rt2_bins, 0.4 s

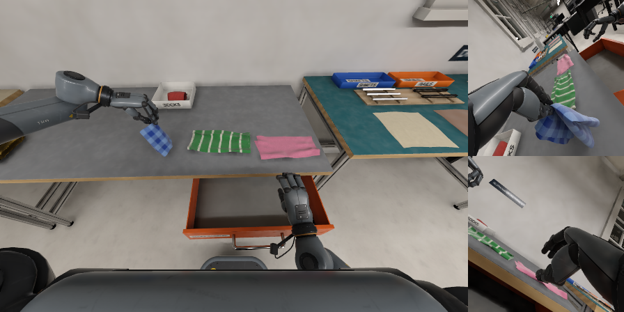R 374 -161 882, 85 8 -52, 51 5 86, 36, tips 16 21 124, 26 73 125, 6 73 125, -15 73 121. L 596 307 975, 10 -29 -95, -27 91 -31, 0, tips 16 -37 124, 24 -51 125, 6 -50 124, -13 -48 121. Base. Head 0 52. Camera 125 0 1360, 62 0 -79, 0 -100 0

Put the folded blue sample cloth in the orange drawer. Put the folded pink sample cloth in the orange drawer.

0 131 128 129 127 130 129 162 128 128 128 128 128 128 128 128 128 128 128 128 128 128 128 128 128 128 255 128 128 128 128 128 128 128 128 128 128 128 128 128 128 128 128 128
